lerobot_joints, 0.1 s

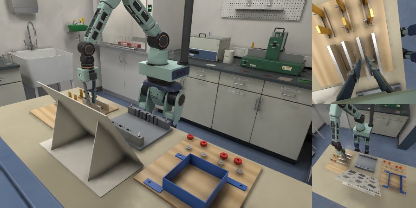R joints 13 39 3 108 -4 33 83, 492 -89 66, 0 -1 -100, -100 0 0, 24. Torso joints 439. Base. Camera 1093 862 521, -71 -58 -40, -64 77 3
{"j1.pos": 13.0, "j2.pos": 39.0, "j3.pos": 2.9, "j4.pos": 108.4, "j5.pos": -4.0, "j6.pos": 32.6, "j7.pos": 82.6, "grip.pos": 17, "t1.pos": 439.0, "forward.pos": 0.0, "left.pos": 0.0, "turn_left.pos": 0.0}

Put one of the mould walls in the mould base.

{"j1.pos": 12.8, "j2.pos": 40.7, "j3.pos": 2.6, "j4.pos": 108.3, "j5.pos": -4.0, "j6.pos": 30.9, "j7.pos": 82.6, "grip.pos": 17, "t1.pos": 439.0, "forward.pos": -0.2, "left.pos": 0.0, "turn_left.pos": 0.0}
